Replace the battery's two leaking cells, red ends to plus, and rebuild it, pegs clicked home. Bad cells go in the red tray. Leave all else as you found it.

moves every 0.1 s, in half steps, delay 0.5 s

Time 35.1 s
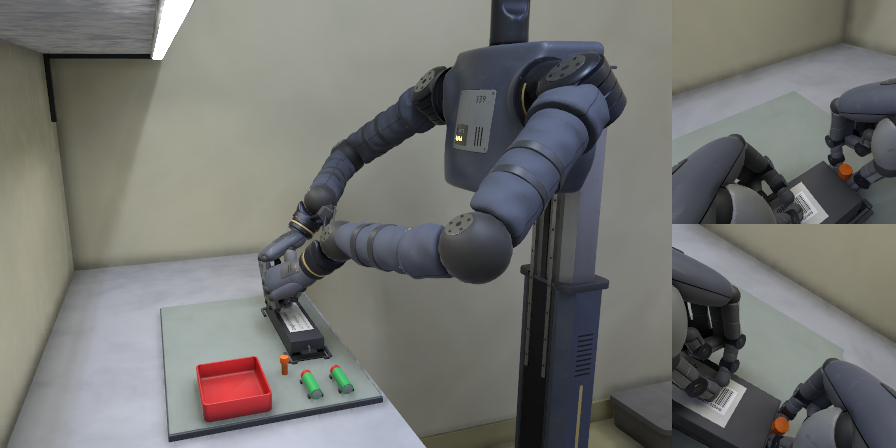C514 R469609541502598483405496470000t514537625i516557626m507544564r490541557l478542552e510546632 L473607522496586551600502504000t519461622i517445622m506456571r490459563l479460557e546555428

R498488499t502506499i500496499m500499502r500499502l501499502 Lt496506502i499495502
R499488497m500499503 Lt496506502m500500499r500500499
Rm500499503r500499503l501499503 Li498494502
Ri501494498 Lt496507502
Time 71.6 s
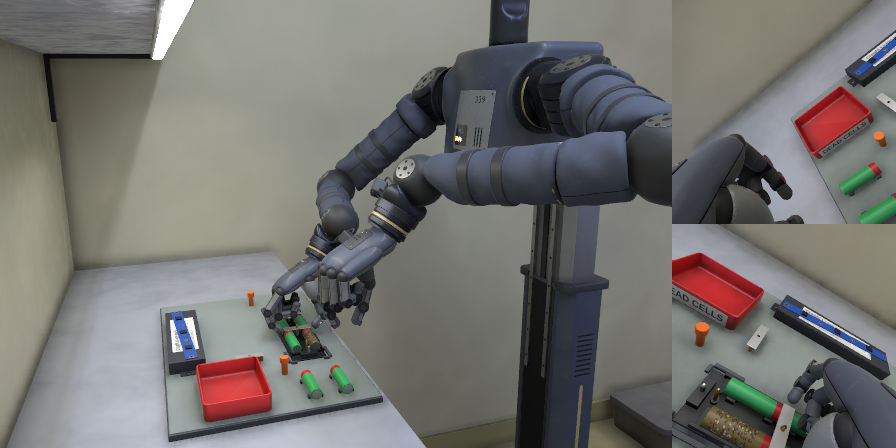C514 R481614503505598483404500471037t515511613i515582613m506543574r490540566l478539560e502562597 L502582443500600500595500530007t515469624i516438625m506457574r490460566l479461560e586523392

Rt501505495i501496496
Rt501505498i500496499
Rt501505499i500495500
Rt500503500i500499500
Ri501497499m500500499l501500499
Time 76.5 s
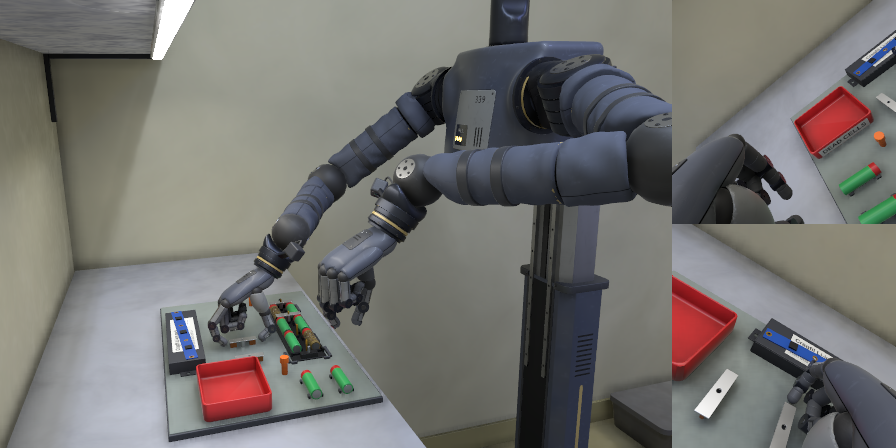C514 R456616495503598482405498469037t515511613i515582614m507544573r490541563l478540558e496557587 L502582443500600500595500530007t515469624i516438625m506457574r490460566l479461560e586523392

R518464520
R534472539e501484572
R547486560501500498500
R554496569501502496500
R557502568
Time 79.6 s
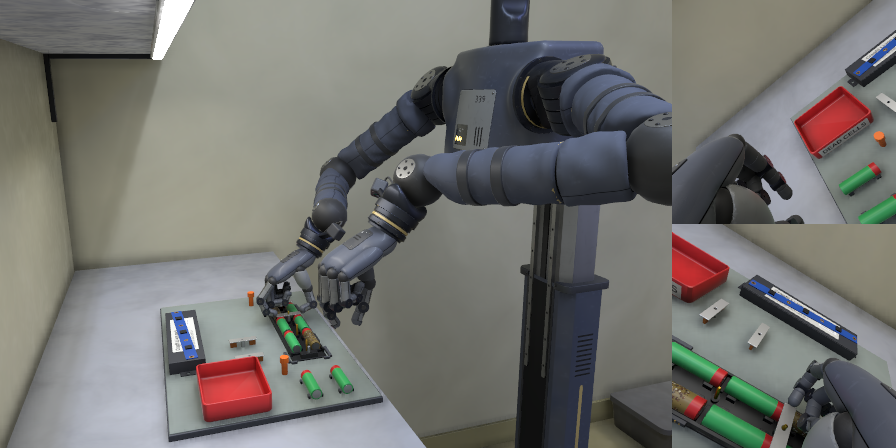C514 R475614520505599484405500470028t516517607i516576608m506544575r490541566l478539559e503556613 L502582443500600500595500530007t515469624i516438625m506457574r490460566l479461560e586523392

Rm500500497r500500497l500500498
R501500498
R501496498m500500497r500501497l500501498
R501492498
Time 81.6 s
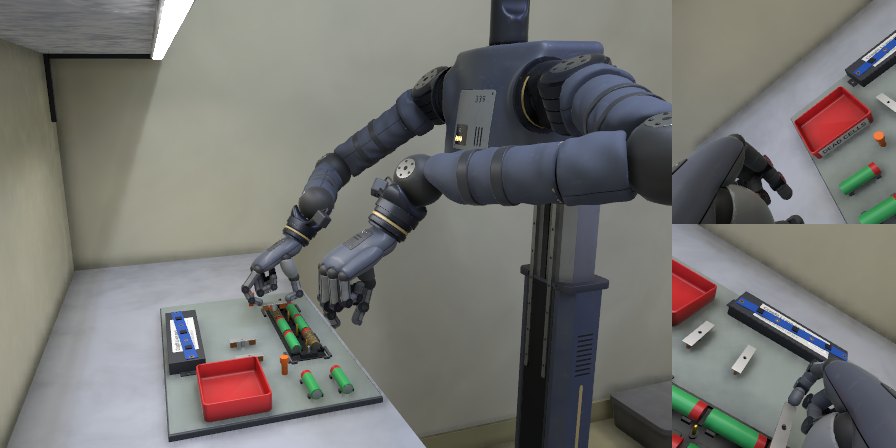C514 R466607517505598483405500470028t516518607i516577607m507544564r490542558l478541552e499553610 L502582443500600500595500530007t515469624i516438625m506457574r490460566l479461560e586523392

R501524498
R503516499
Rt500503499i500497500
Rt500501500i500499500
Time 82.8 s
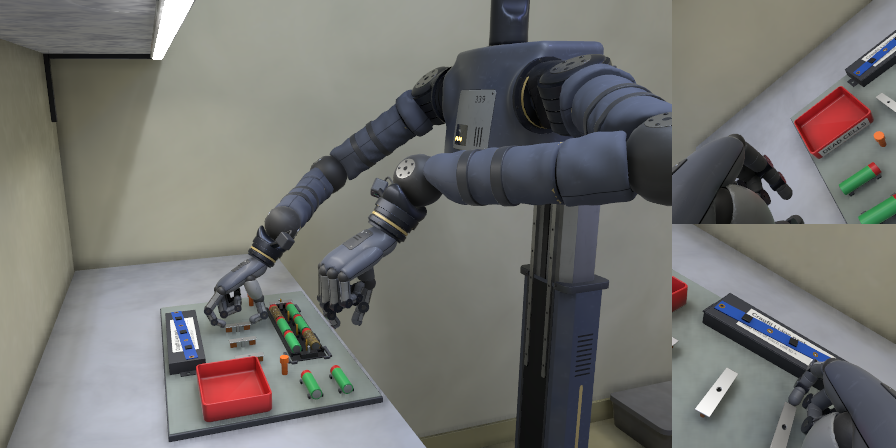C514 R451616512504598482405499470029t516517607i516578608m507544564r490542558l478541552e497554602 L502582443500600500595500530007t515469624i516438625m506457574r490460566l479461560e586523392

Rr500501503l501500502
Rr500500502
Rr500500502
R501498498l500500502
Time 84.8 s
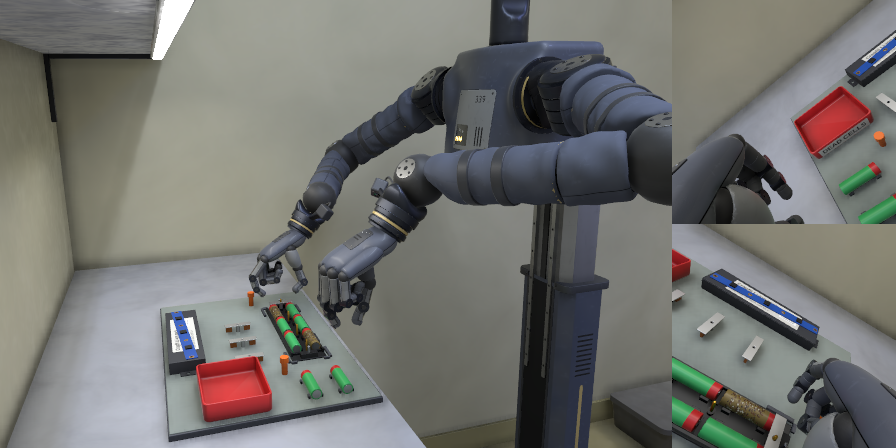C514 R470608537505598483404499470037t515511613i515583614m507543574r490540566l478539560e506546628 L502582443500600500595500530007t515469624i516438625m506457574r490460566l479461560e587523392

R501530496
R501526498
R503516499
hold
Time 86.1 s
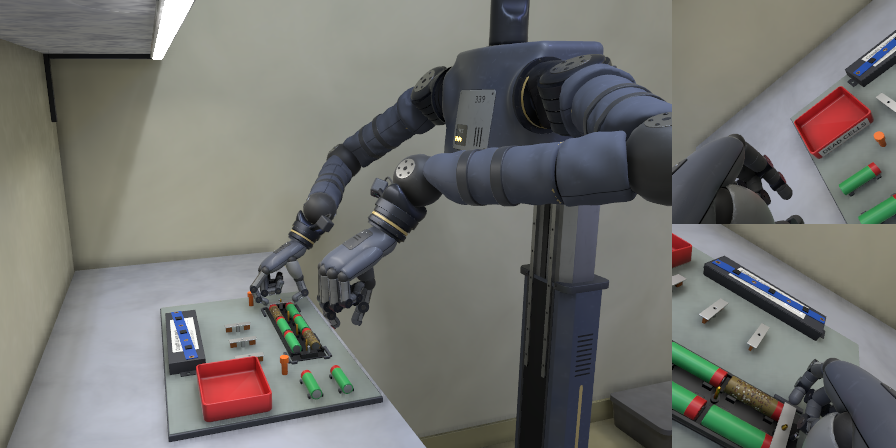C514 R470614537505598483405500470030t516516608i516578608m507543574r490540566l478539560e508549627 L502582443500600500595500530007t515469624i516438625m506457574r490460566l479461560e586523392

Rt500504499
Ri501495499m500500497r500500497
Rm500500497r500500497l501500498
hold
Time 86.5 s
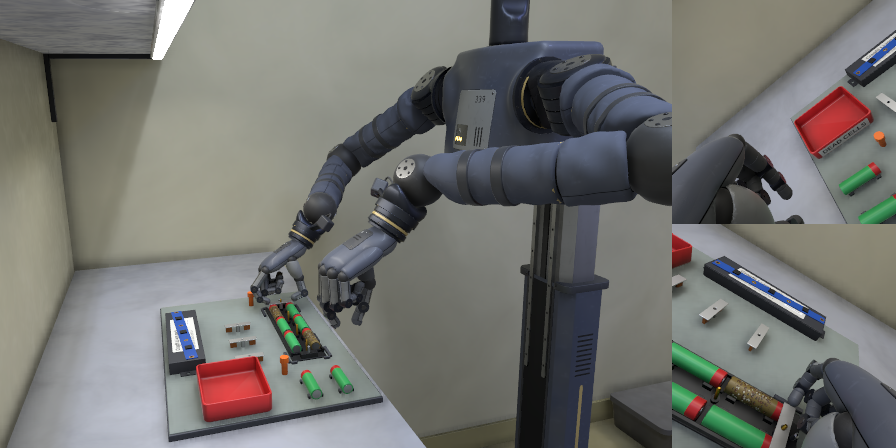C514 R470614537505598483405500470027t516517607i516576608m507543574r490540566l478539560e508549627 L502582443500600500595500530007t515469624i516438625m506457574r490460566l479461560e586523392

Rm500500497r500500497l500500498
hold
R501498496m500500497r500501497l500500498
R501492496
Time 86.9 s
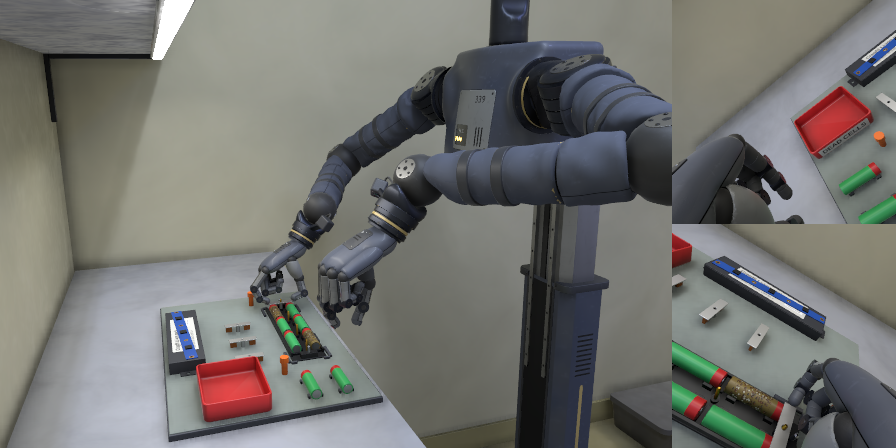C514 R470614537505598483404500470027t516518607i516576608m507543571r490540563l479540557e508549627 L502582443500600500595500530007t515469624i516438625m506457574r490460566l479461560e586523392

R499486497
R501482498m500501499r500501499l500501499
R501476498
R501476496
R501484496
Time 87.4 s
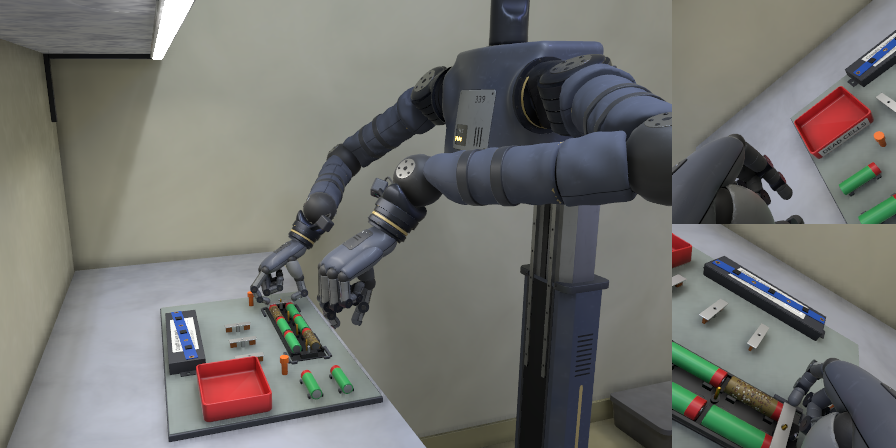C514 R470613537505598483404500470027t516518607i516576608m507543567r490540560l479540554e507549627 L502582443500600500595500530007t515469624i516438625m506457574r490460566l479461560e586523392

hold
hold
hold
R478502489
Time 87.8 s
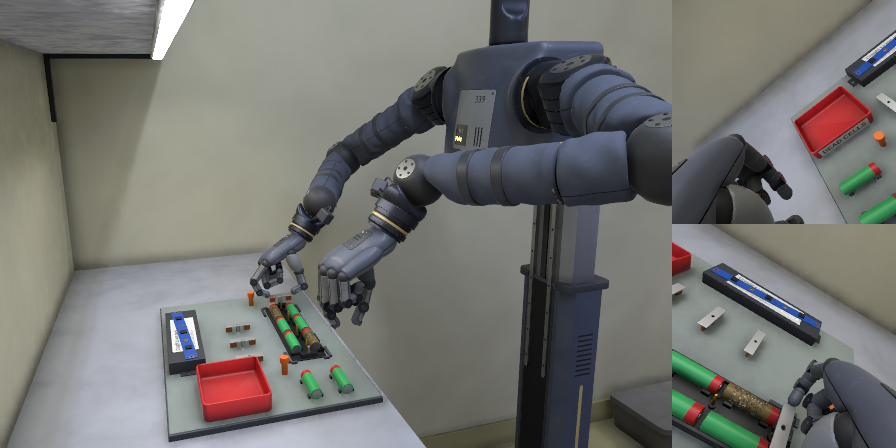C514 R470609537505598483404500470028t516517607i516576608m507544565r490542558l478540553e507547628 L502582443500600500595500530007t515469624i516438625m506457574r490460566l479461560e586523392

R455502482499498502500e489486500
R432504475e480486490
R418506474497500501500e480492481
R419514472497500503500e482498475
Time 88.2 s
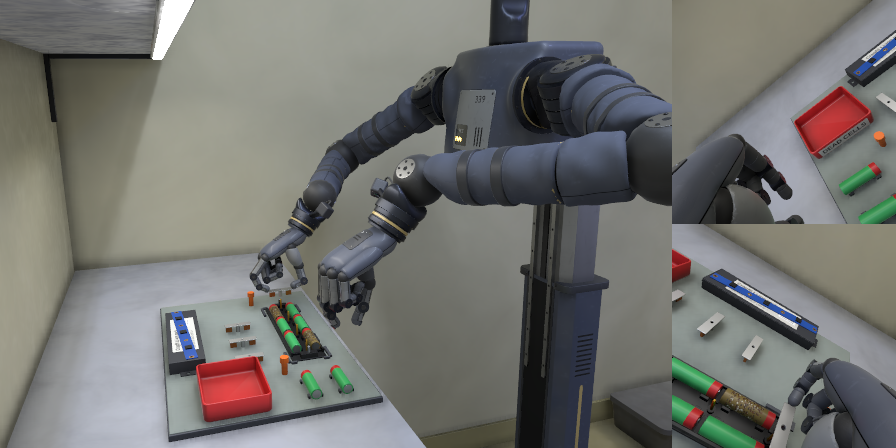C514 R470607537505598483404500470028t516517607i516576608m507544565r490542558l478541553e507546628 L502582443500600500595500530007t515469624i516438625m506457574r490460566l479461560e586523392

R430522476
R457528485
R483530493
R499530497
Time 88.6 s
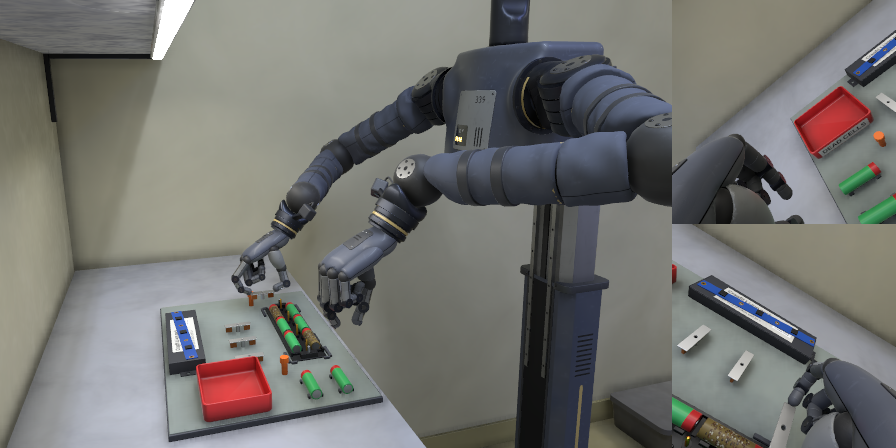C514 R458607533505598483405499469028t516517607i516576608m507544565r490542558l478541553e503546624 L502582443500600500595500530007t515469624i516438625m506457574r490460566l479461560e586523392

R503526499
R503516499
Rt500503499i500496499
Rt500501500i500499500
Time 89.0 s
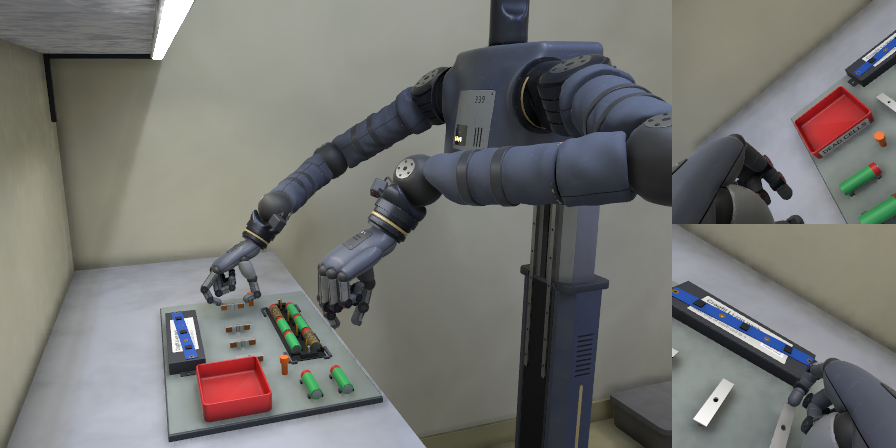C514 R445612529504598482405498469028t516517607i516576608m507544565r490542558l478541553e498547616 L502582443500600500595500530007t515469624i516438625m506457574r490460566l479461560e587523392

Rt500499500i500501500
Rt500498500i500502500
Rt499496503i499504503
Rt499495504i499505505
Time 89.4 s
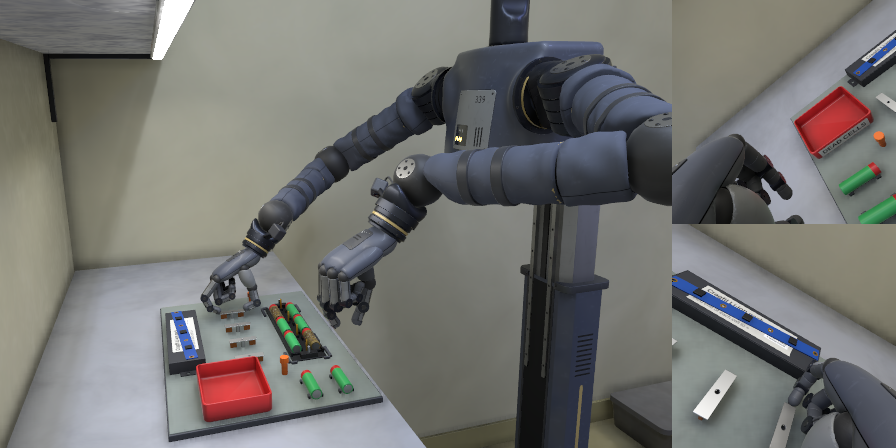C514 R445616529503598481405497469028t516518607i516576608m507544565r490542558l478541553e499549615 L502582443500600500595500530007t515469624i516438625m506457574r490460566l479461560e587523392

Rt499495505i499504505m500499504r500500502l500500502
Rm500500506
Rt500499502m500500506r500499506l500499505
Rm500500505
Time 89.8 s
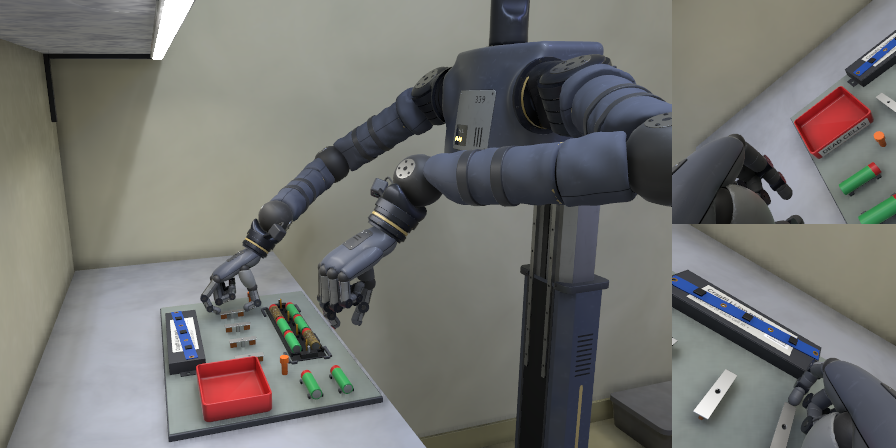C514 R445616529503598482405498470030t516516607i516578608m507544565r490542558l478541553e499549615 L502582443500600500595500530007t515469624i516438625m506457574r490460566l479461560e587523392

Rm500500504r500499505l501499504
hold
hold
R501480496l500500501 L496510516501500498500
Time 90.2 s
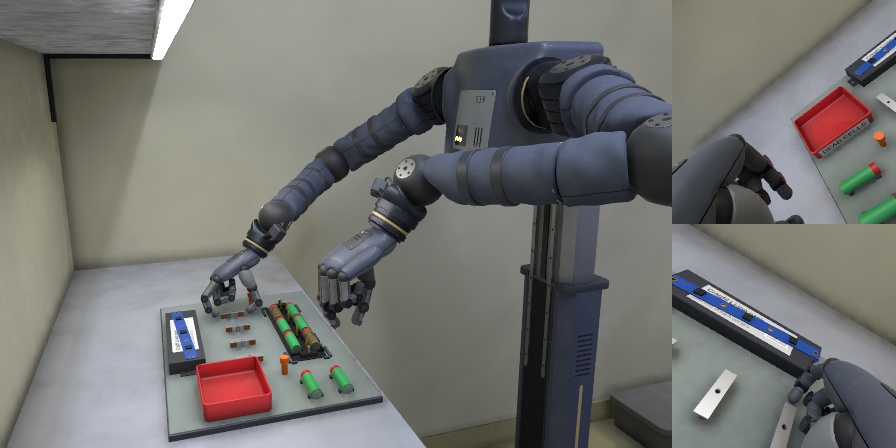C514 R445616529503598481405497470038t515511612i515583613m507544569r490542560l478541554e499549615 L502582443500600500595500530007t515469624i516438625m506457574r490460566l479461560e587523392

R503456499r500500501 L490518537
R501442507 L483528558501500496500e410532526
R505438515 L479534574502500494500
R508438529502500501500 L474534580501500496500
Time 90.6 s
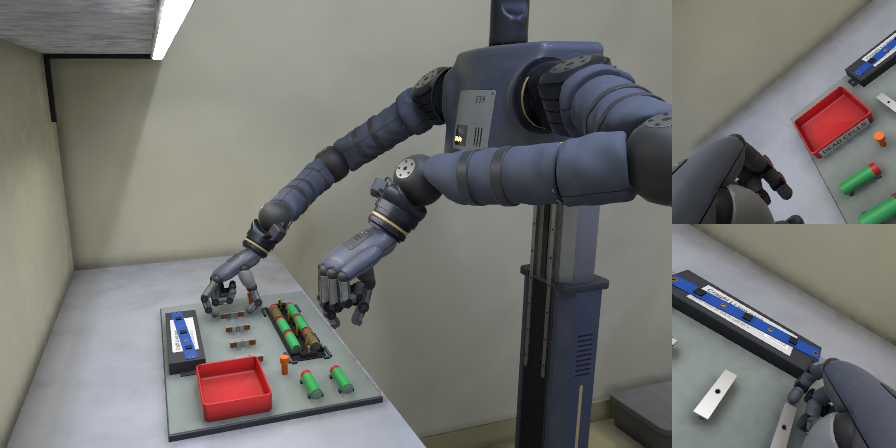C514 R445616529503598481405497470037t515511613i515583614m507544574r490540565l479539559e499549615 L502582443500600500595500530007t515469624i516438625m506457574r490460566l479461560e587523392

R514444546506500500500 L476536583501500496500
R519452566508500501500e527446573 L477536584501500496500
R524464581510500502500 L477536584501500496500e403542571
R525470588511500500500 L477536584501500496500e409540578
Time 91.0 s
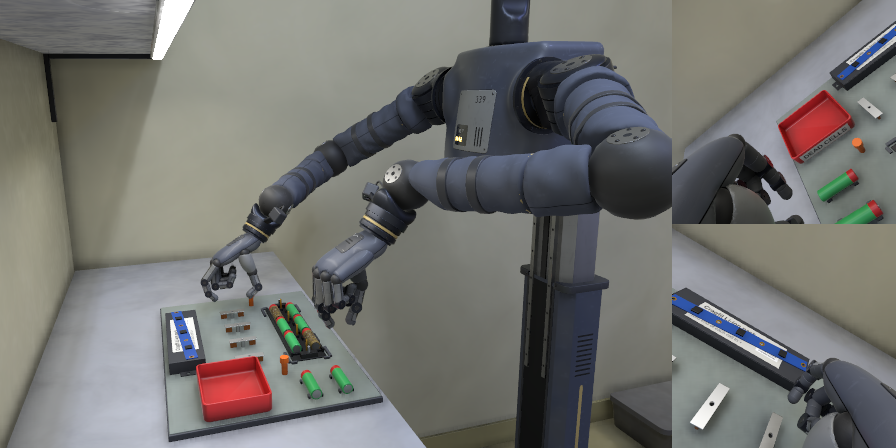C514 R446606530503598481405497470037t515511613i515583614m507544574r490540566l479539560e498546618 L499586453502600501595498530007t515469624i516438625m506457574r490460566l479461560e578526395

R526474590511500500500 L478536582502500494500e417540583
R525476590511500500500 L478538577502500494500e426536582
R525476588511500500500 L480536567501500496500e438532581
R524476585510500502500 L487532549e454524566
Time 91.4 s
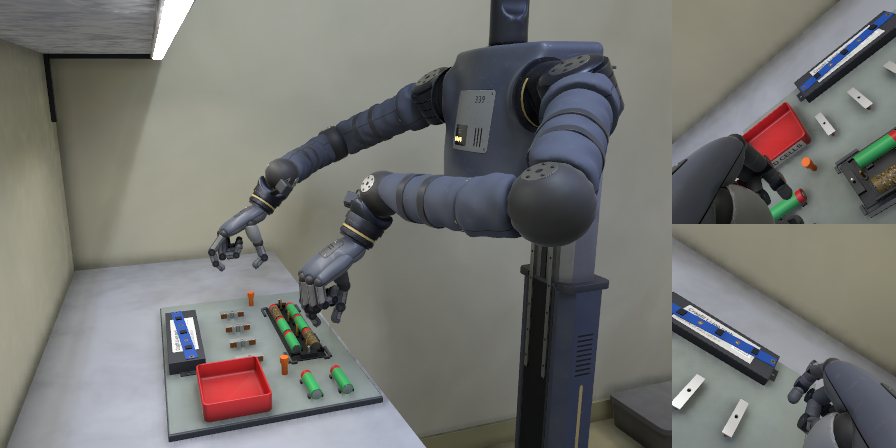C514 R449594543502599486405497470037t515511613i515583614m507544574r490540566l479539560e501537627 L494594472506600502595494530007t515469624i516437625m506457574r490460566l479461560e561536404

R523478578508500501500 L493528527
R517484559506500500500 L498516510
R513490538504500500500 L500506500
R507496516
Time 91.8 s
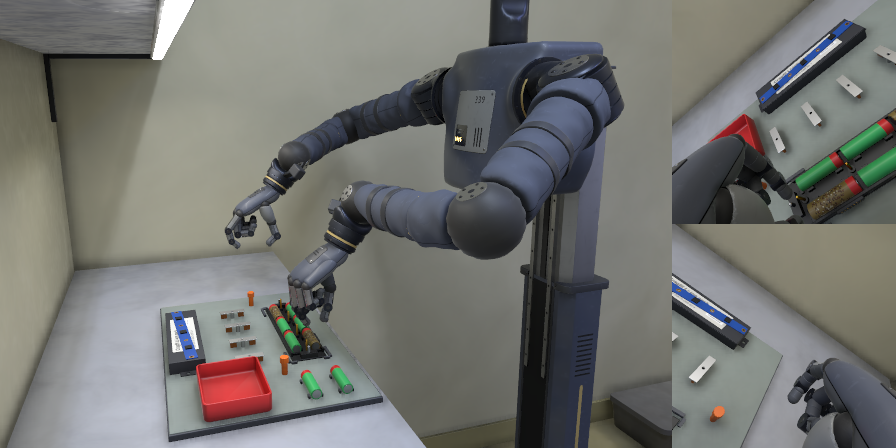C514 R454588564501600494405499470037t515511613i515583614m507544574r490540566l479539560e510527642 L489602490510599503595490530007t515469624i516437625m506457574r490460566l479461560e546544418

R502500501503500499500
hold
hold
L501518496
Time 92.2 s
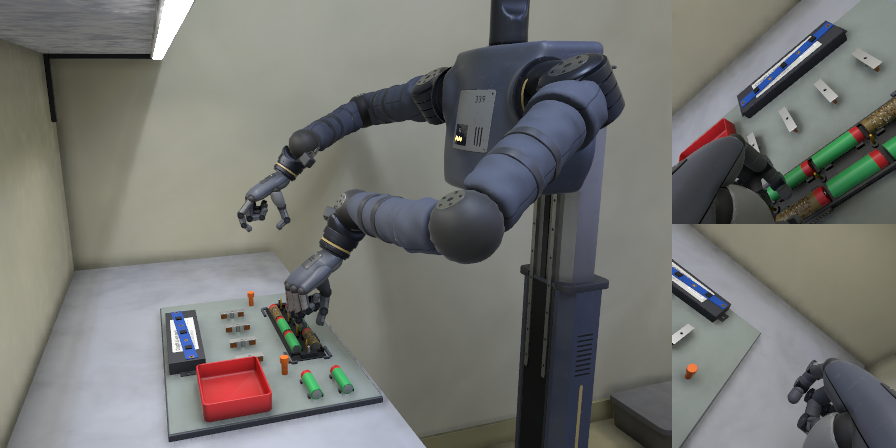C514 R458583580499600499405499470037t515511613i515583614m507544574r490540566l479539560e522517652 L487606496510599503595490530007t515469624i516437625m506457574r490460566l479461560e542547425

L501532498
L501536498
L499532497
L501520498
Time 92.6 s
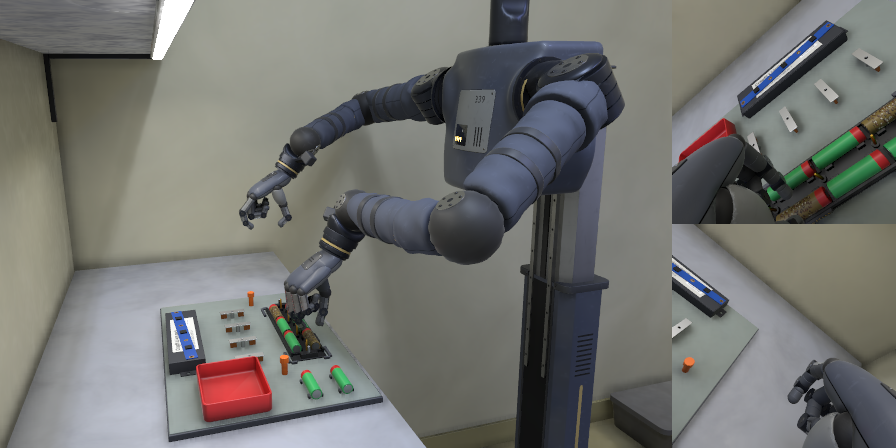C514 R458582581500600500405500470037t515511613i515583614m507544574r490540566l479539560e524515653 L487606496510599503595490530007t515469624i516437625m506457574r490460566l479461560e542547425

hold
hold
Lt500498499i500503499
Lt501493498i501508498m500500498r500500498l500500499
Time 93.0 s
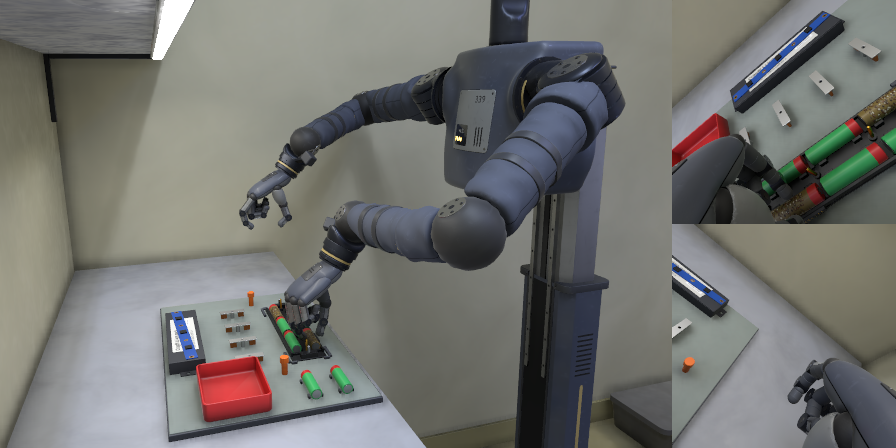C514 R458582581500600500405500470037t515511613i515583614m507544574r490540566l479539560e524515653 L487612496510599503595490530007t515469624i515437625m506456574r490460566l479461560e543550426

Li501507498m500500497r500500497l500500498
Lt501493498i501507498m500500497l500500497
Lt501492498i501508498m500500497r500500497
Lt501491498i501509497m500500497l500500498
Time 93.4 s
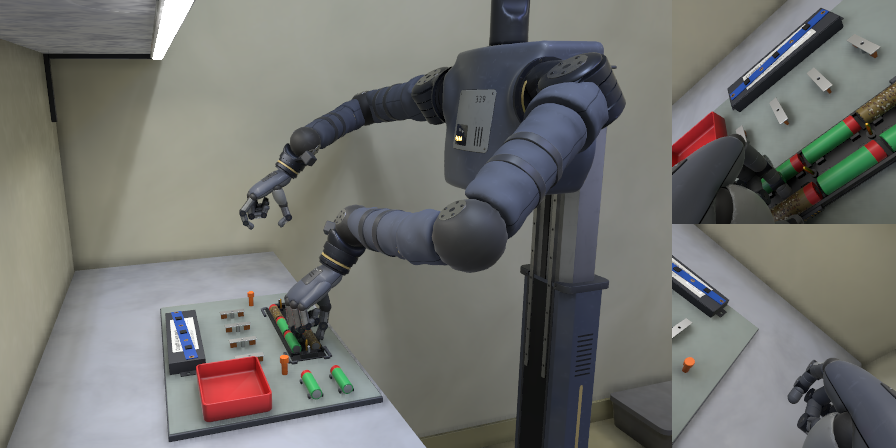C514 R458582581500600500405500470037t515511613i515583614m507544574r490540566l479539560e524515653 L487613496510599503595490530006t515469624i515438625m506457574r490460566l479461560e543551426

Lt501490498i501510497m500500497r500499498l500499498
Lt502489497i502511496m500500497r499499498l500499498
L501502496t502487496i502512496m500500497r499499498l500499498
L501500496t501486496i502513496r500499498l500499498
L501500498t501485496i502515495m500499498r500499498
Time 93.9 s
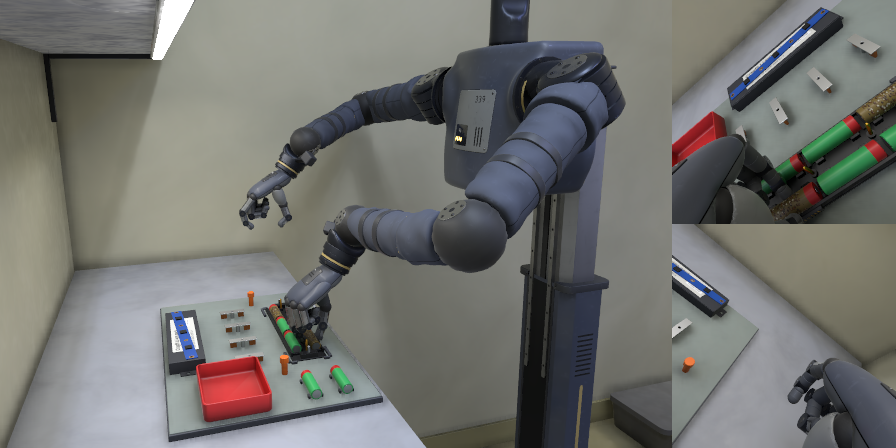C514 R458582581500600500405500470037t515511613i515583614m507544574r490540566l479539560e524515653 L487613496510599503595490530005t515468624i516439625m506456570r491460562l479461557e543551426

L501498498
L501494498t502483494i503518493m500499498r500499498l500500498
L501494498
L501494496
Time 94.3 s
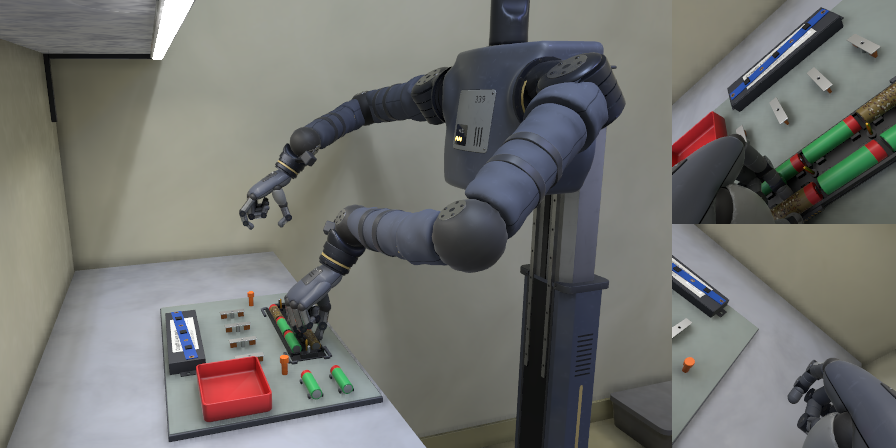C514 R458582581500600500405500470037t515511613i515583614m507544574r490540566l479539560e524515653 L487613496510599503595490530004t515467624i516440625m506456567r490459560l478459554e543551426

L501490496t502483494m500500499r500499498l500499499
L501484498
L501478498
L499472497e477486514
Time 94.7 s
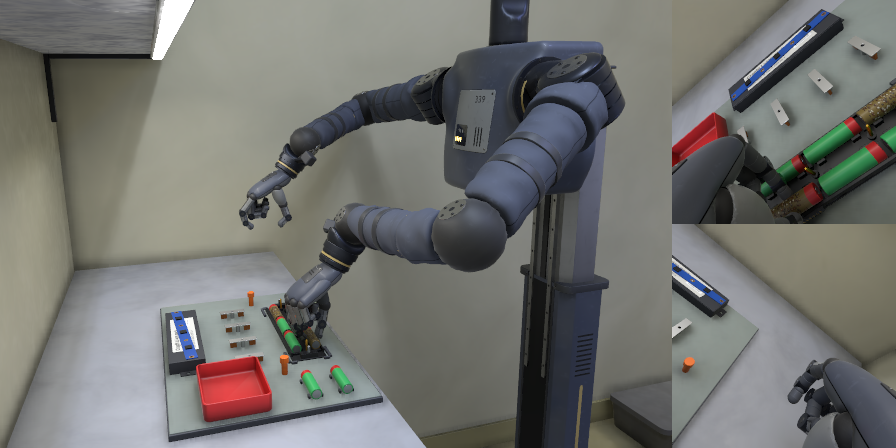C514 R458582581500600500405500470037t515511613i515583614m507544574r490540566l479539560e524515653 L487612496510599503595490530004t515466624i516440625m507455565r490458558l478459552e543550426

L500472496e475484514
L501484496
hold
hold
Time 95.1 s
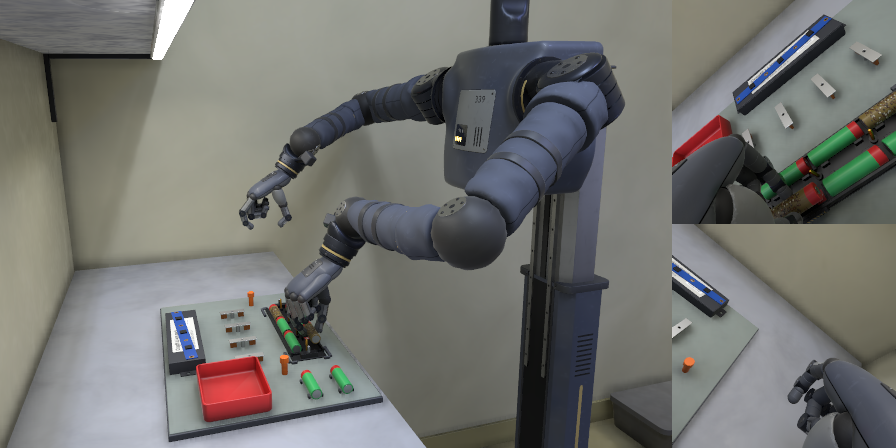C514 R458582581500600500405500470037t515511613i515583614m507544574r490540566l479539560e524515653 L487608496510599503595490530004t515466624i516440625m507455563r490457556l478458551e543549426

hold
L487500478
L474498453502498501500
R501502496 L462500429500494504500
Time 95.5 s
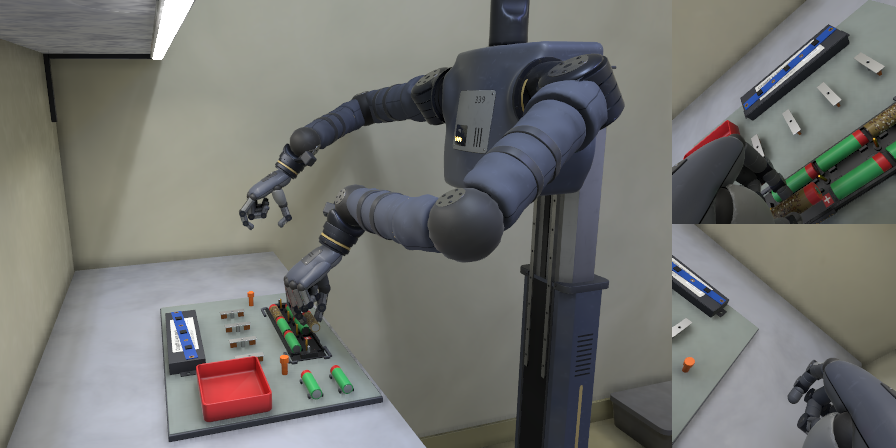C514 R458582581500600500405500470037t515511613i515583614m507544574r490540566l479539560e524515653 L487603496510599503595490530004t515466624i516440625m507455563r490457556l478458551e541547424

L452504414498490506500
L447504408498490506500e501482487
L447504406500490506500e501480487
L447504406500490506500e499484491
L447504406498490506500
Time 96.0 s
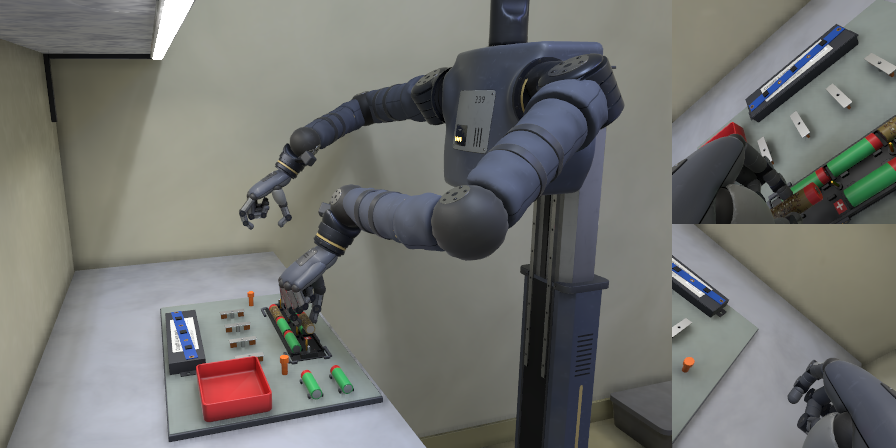C514 R458582582500600500405500470037t515511613i515583614m507544574r490540566l479539560e524515653 L484603491510599503595490530004t515466624i516440625m507455563r490457556l478458551e543545422

L448502408498490506500
L452504414500492506500
L462504433500494506500
L475502454499494504500
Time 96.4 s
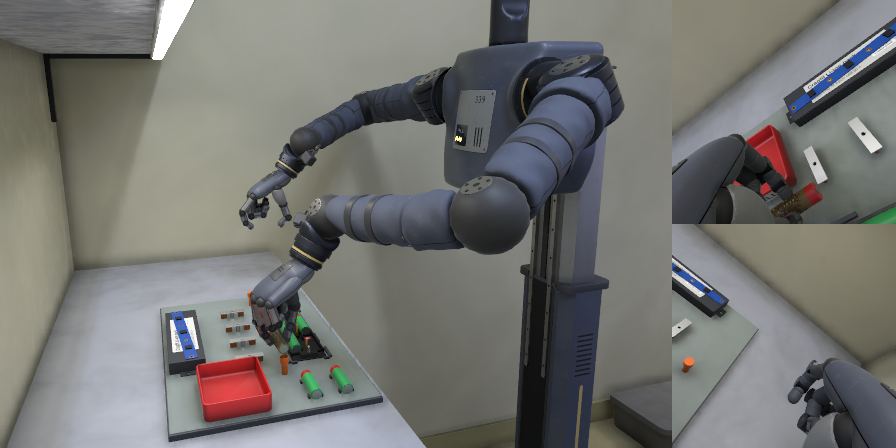C514 R458582582500600500405500470037t515511613i515583614m507544574r490540566l479539560e524515653 L473603472505600503593494537004t515466624i516440625m507455563r490457556l478458551e547541415

L488502476
hold
hold
hold
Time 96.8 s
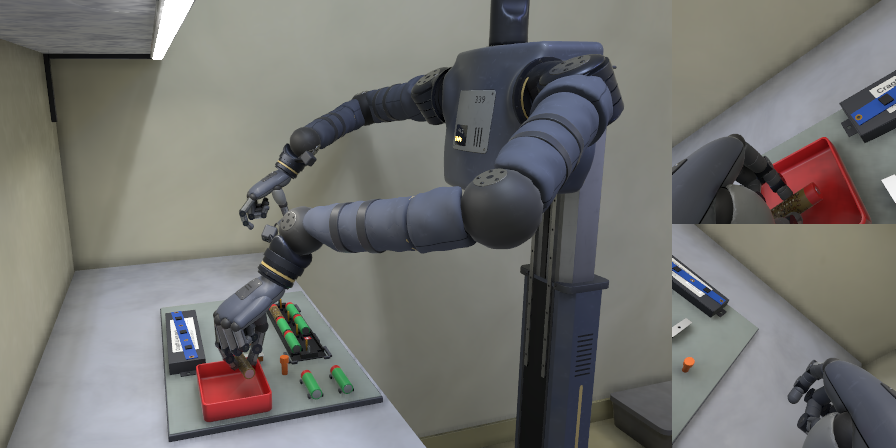C514 R458582581500600500405500470037t515511613i515583614m507544574r490540566l479539560e524515653 L461604452501600502590498544004t515466624i516440625m507455563r490457556l478458551e549539412

hold
L503518499498502499500
L502532501e481508520
L501534503498502499500e481508520
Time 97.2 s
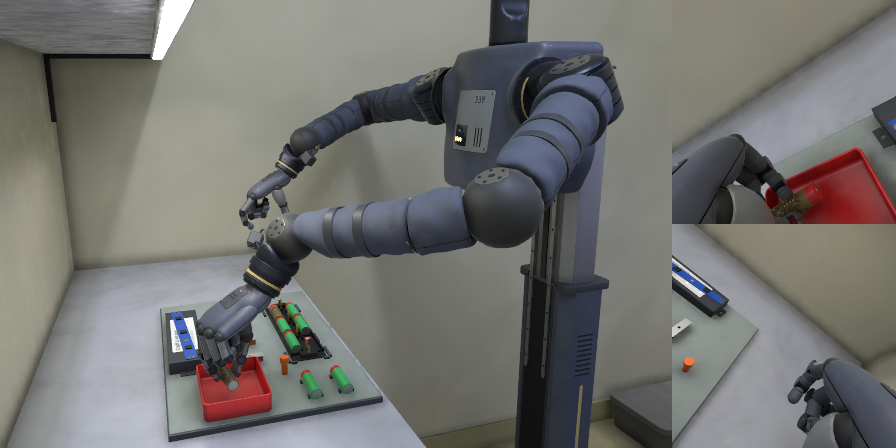C514 R458582582500600500405500470037t515511613i515583614m507544574r490540566l479539560e524515653 L458604446500600501589500546004t515466624i516440625m507455563r490457556l478458551e549539412

L500526500
L503522499
L503520499
L501514498
Lt501487496i502514496
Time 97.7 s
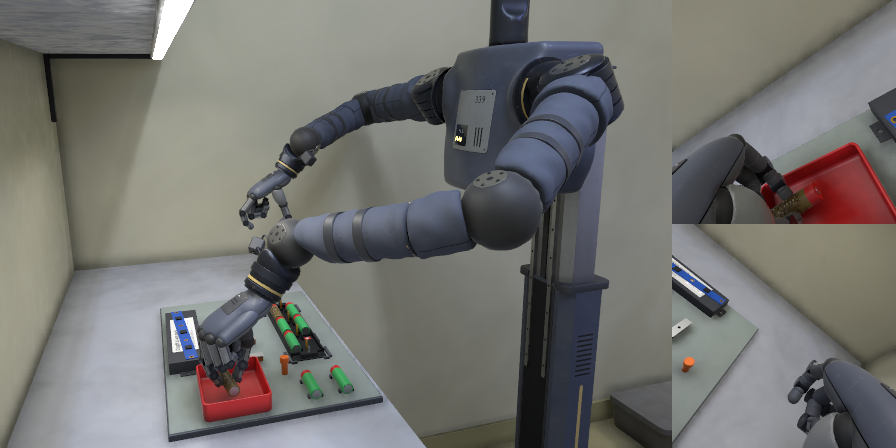C514 R458582582500600500405500470037t515511613i515583614m507544574r490540566l479539560e524515653 L458607446500600500589500546004t515466624i516440625m507455563r490457556l478458551e549540413

Lt501495499i501505499
Lt500501500i500499500
Lt500502500i500498500
Lt500503500i500497500
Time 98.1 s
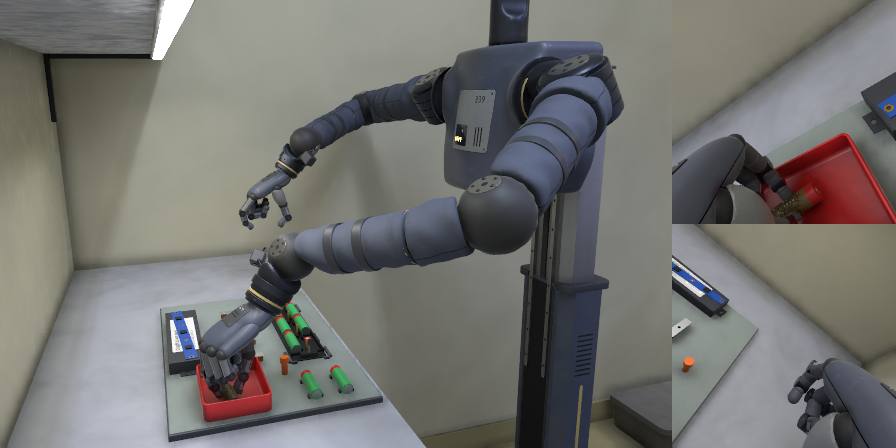C514 R458582582500600500405500470037t515511613i515583614m507544574r490540566l479539560e524515653 L458612446500600500589500545004t515466624i516440625m507455563r490457556l478458551e548542415

Lt500504500i500496500
Lt500505500i499496500m500502503r500502504l501502503
Lm500501503l501503504
Li500498500m500501507r500502507l500501504
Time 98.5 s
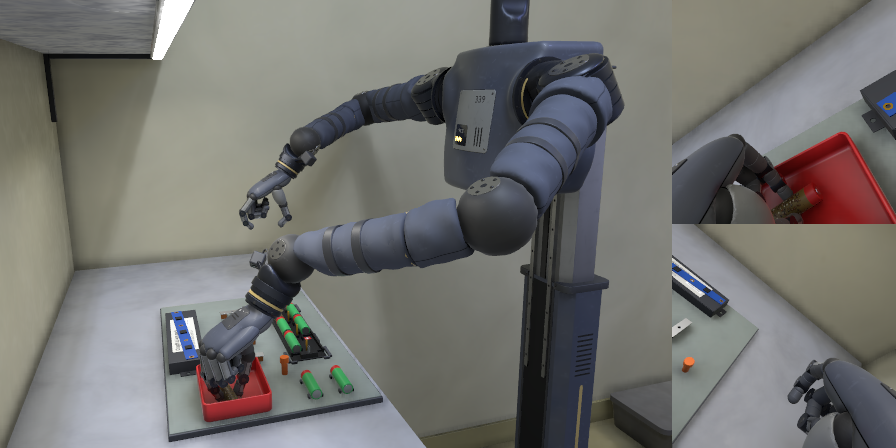C514 R458582582500600500405500470037t515511613i515583614m507544574r490540566l479539560e524515653 L458612446500600500589500545006t515468624i516439626m507455563r490457556l478458551e548542415

Lm500500504r500500504l500501502
Lr500500504l500500502
Lm500500502
Lr500500502l500500502
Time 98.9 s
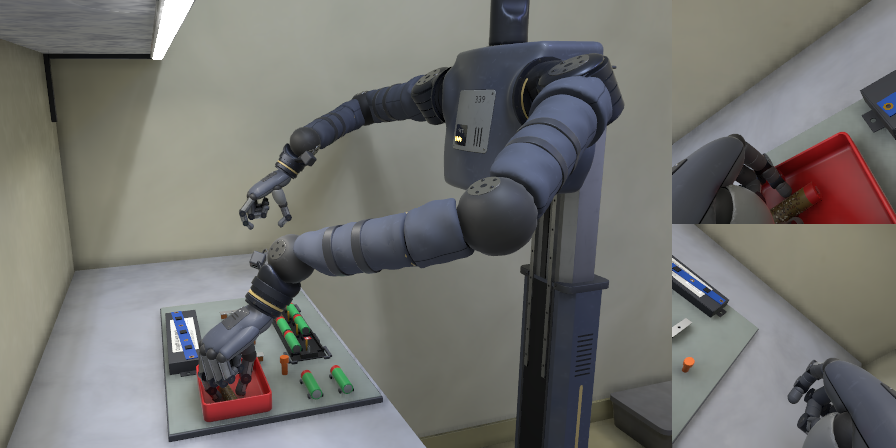C514 R458582582500600500405500470037t515511613i515583614m507544574r490540566l479539560e524515653 L458612446500600500589500545012t515472624i515434626m507455564r490457556l478458551e548542415

Lm500500502r500500502
Lm500500502l500500502
L501498498m500500502r500501501
L501480498m499500502
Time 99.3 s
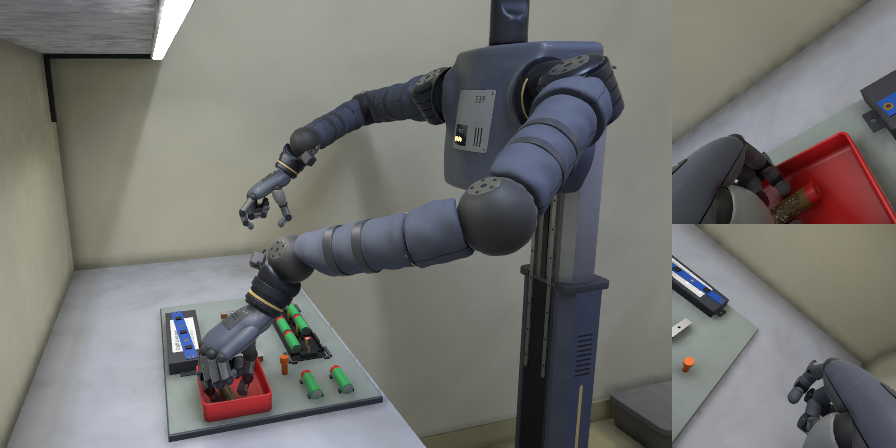C514 R458582582500600500405500470037t515511613i515583614m507544574r490540566l479539560e524515653 L458612446500600500589500545014t515474624i515432626m507456569r490459563l478460556e548542415

L505460498t501500500i500501500m499500502l501501501
L526458504500502500500t501495499i500506499m500500501
L549468513500506500500t501500500i499501500l501500501
L574486519500512500500t500493499i500507498m500500499r500500499l500499500e527490476
L593502526501516498500t500501500i500498500m500500501r499500500l500500501e536494474
L597510528503518499500e539500477
